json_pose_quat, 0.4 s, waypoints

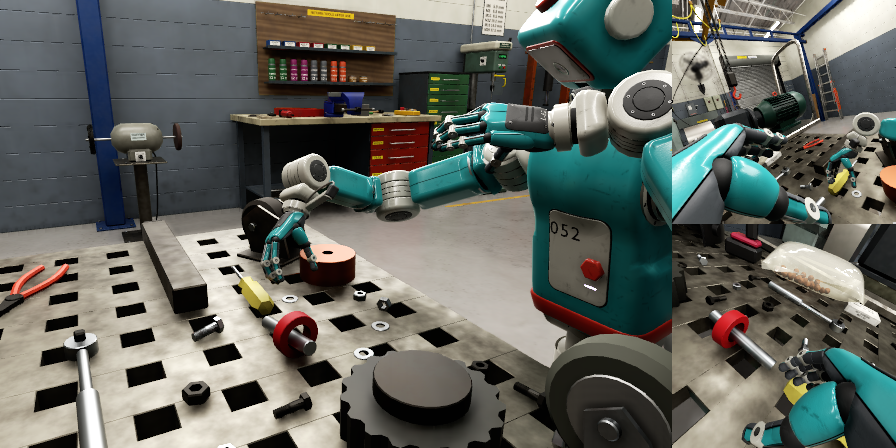R 421 -212 65, -13 49 -86, 99 16 -6, 49, tips 10 1 82, 14 60 83, 3 60 83, -8 61 81, -18 61 71. L 306 -7 256, 7 -78 -62, -80 33 -50, 60, tips 10 4 82, 14 -65 83, 2 -66 83, -8 -67 81, -19 -66 69. Camera 669 370 315, -46 -85 -27, -88 47 1
{"right": {"position": [0.421, -0.212, 0.065], "rotation": [0.217, -0.631, -0.730, -0.147], "gripper": 0.049, "thumb": [0.010, 0.001, 0.082], "index": [0.014, 0.060, 0.083], "middle": [0.003, 0.060, 0.083], "ring": [-0.008, 0.061, 0.081], "little": [-0.018, 0.061, 0.071]}, "left": {"position": [0.306, -0.007, 0.256], "rotation": [0.166, 0.417, -0.798, 0.403], "gripper": 0.060, "thumb": [0.010, 0.004, 0.082], "index": [0.014, -0.065, 0.083], "middle": [0.002, -0.066, 0.083], "ring": [-0.008, -0.067, 0.081], "little": [-0.019, -0.066, 0.069]}}

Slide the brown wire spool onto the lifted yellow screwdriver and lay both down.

{"right": {"position": [0.374, -0.274, 0.065], "rotation": [0.104, -0.658, -0.743, -0.069], "thumb": [0.010, 0.002, 0.082], "middle": [0.003, 0.061, 0.083]}, "left": {"position": [0.276, -0.049, 0.255], "rotation": [0.042, 0.223, -0.898, 0.376], "index": [0.014, -0.066, 0.083], "middle": [0.002, -0.067, 0.083], "little": [-0.018, -0.066, 0.069]}}
